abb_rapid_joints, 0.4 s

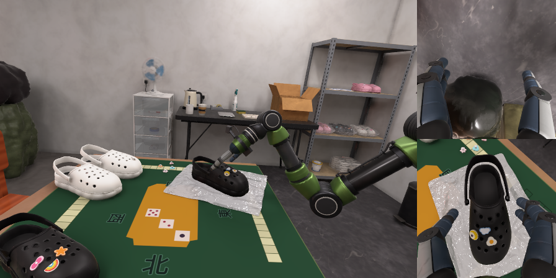R joints 21 33 111 27 -99 107, 666 -424 856, 45 -40 -80, -61 -79 6, 103, tips 0 -61 146, 12 59 147, -12 60 147. L joints 0 26 45 0 -99 0, 564 221 372, 20 0 -98, -98 0 -20, 126, tips 0 75 145, 12 -74 147, -12 -74 147. Torso joints 336. Camera 777 384 1192, -6 -95 -29, -100 3 8
T_ROB_R: MoveAbsJ [21.0,33.3,110.5,27.1,-98.8,107.2], vmax, fine, tool0;
T_ROB_R: g_MoveTo 103.1;
T_ROB_R: Set_thumb [0.0,-60.6,145.8];
T_ROB_R: Set_index [11.5,59.4,146.6];
T_ROB_R: Set_middle [-11.5,59.8,146.8];
T_ROB_L: MoveAbsJ [0.0,25.6,45.0,0.0,-98.7,0.0], vmax, fine, tool0;
T_ROB_L: g_MoveTo 126.1;
T_ROB_L: Set_thumb [0.0,75.2,145.4];
T_ROB_L: Set_index [11.5,-74.1,146.5];
T_ROB_L: Set_middle [-11.5,-74.1,146.5];
Set_torso [336.0];

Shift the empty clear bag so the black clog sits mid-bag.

T_ROB_R: MoveAbsJ [30.1,38.4,111.7,37.3,-107.4,105.4], vmax, fine, tool0;
T_ROB_R: g_MoveTo 103.0;
T_ROB_R: Set_thumb [0.0,-60.5,145.9];
T_ROB_R: Set_index [11.5,59.6,146.4];
T_ROB_R: Set_middle [-11.5,60.0,146.8];
T_ROB_L: MoveAbsJ [0.0,25.6,45.1,0.0,-98.7,0.0], vmax, fine, tool0;
